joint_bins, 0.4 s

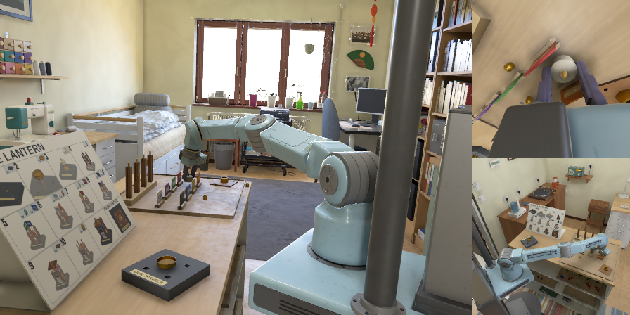R joints 36 81 62 35 -82 77 -26, 779 -276 44, 28 -1 -96, -3 -100 0, 35. Torso joints 564. Base. Camera -179 821 413, 54 -82 -19, -83 -56 4

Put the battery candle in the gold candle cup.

149 97 134 201 116 121 196 2 128 128 128 128
